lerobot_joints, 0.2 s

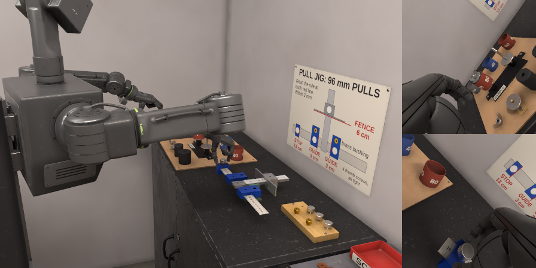R joints 94 14 -107 88 56 -74 96, 585 -2 82, 0 0 -100, 98 -21 0, 20, tips 13 17 104, 12 63 106, 5 36 62, -8 34 55, -18 33 50. L joints 100 90 -104 118 61 -37 18, 513 380 161, 32 12 -94, -90 36 -26, 53, tips 12 -6 104, 20 -72 105, 5 -72 106, -8 -34 56, -18 -33 50. Torso joints 767. Base. Camera -132 -867 561, 55 77 -33, 81 -58 2
{"right_j1.pos": 93.9, "right_j2.pos": 13.7, "right_j3.pos": -107.3, "right_j4.pos": 87.8, "right_j5.pos": 55.9, "right_j6.pos": -74.0, "right_j7.pos": 96.1, "right_grip.pos": 25, "right_thumb_x.pos": 12.6, "right_thumb_y.pos": 16.8, "right_thumb_z.pos": 104.4, "right_index_x.pos": 12.3, "right_index_y.pos": 62.6, "right_index_z.pos": 105.9, "right_middle_x.pos": 5.3, "right_middle_y.pos": 36.1, "right_middle_z.pos": 62.0, "right_ring_x.pos": -8.2, "right_ring_y.pos": 33.7, "right_ring_z.pos": 55.2, "right_little_x.pos": -18.0, "right_little_y.pos": 33.1, "right_little_z.pos": 50.3, "left_j1.pos": 99.9, "left_j2.pos": 89.6, "left_j3.pos": -104.0, "left_j4.pos": 118.1, "left_j5.pos": 61.2, "left_j6.pos": -37.5, "left_j7.pos": 18.0, "left_grip.pos": 66, "left_thumb_x.pos": 12.4, "left_thumb_y.pos": -6.1, "left_thumb_z.pos": 104.5, "left_index_x.pos": 19.8, "left_index_y.pos": -72.2, "left_index_z.pos": 105.3, "left_middle_x.pos": 5.4, "left_middle_y.pos": -72.1, "left_middle_z.pos": 105.6, "left_ring_x.pos": -8.0, "left_ring_y.pos": -33.7, "left_ring_z.pos": 55.7, "left_little_x.pos": -17.8, "left_little_y.pos": -32.9, "left_little_z.pos": 50.2, "t1.pos": 767.0, "forward.pos": 0.0, "left.pos": 0.0, "turn_left.pos": 0.0}

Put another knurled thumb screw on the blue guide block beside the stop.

{"right_j1.pos": 94.9, "right_j2.pos": 15.9, "right_j3.pos": -105.6, "right_j4.pos": 90.2, "right_j5.pos": 55.4, "right_j6.pos": -74.9, "right_j7.pos": 94.6, "right_grip.pos": 27, "right_thumb_x.pos": 12.6, "right_thumb_y.pos": 15.6, "right_thumb_z.pos": 104.4, "right_index_x.pos": 12.2, "right_index_y.pos": 63.6, "right_index_z.pos": 105.9, "right_middle_x.pos": 5.2, "right_middle_y.pos": 36.2, "right_middle_z.pos": 62.2, "right_ring_x.pos": -8.2, "right_ring_y.pos": 33.7, "right_ring_z.pos": 55.4, "right_little_x.pos": -17.8, "right_little_y.pos": 33.1, "right_little_z.pos": 50.3, "left_j1.pos": 99.8, "left_j2.pos": 89.6, "left_j3.pos": -104.2, "left_j4.pos": 118.1, "left_j5.pos": 61.0, "left_j6.pos": -37.2, "left_j7.pos": 18.1, "left_grip.pos": 66, "left_thumb_x.pos": 12.4, "left_thumb_y.pos": -6.0, "left_thumb_z.pos": 104.5, "left_index_x.pos": 19.8, "left_index_y.pos": -72.4, "left_index_z.pos": 105.3, "left_middle_x.pos": 5.4, "left_middle_y.pos": -72.3, "left_middle_z.pos": 105.6, "left_ring_x.pos": -8.0, "left_ring_y.pos": -33.8, "left_ring_z.pos": 55.8, "left_little_x.pos": -17.8, "left_little_y.pos": -33.1, "left_little_z.pos": 49.9, "t1.pos": 768.4, "forward.pos": -0.1, "left.pos": 0.0, "turn_left.pos": 0.0}
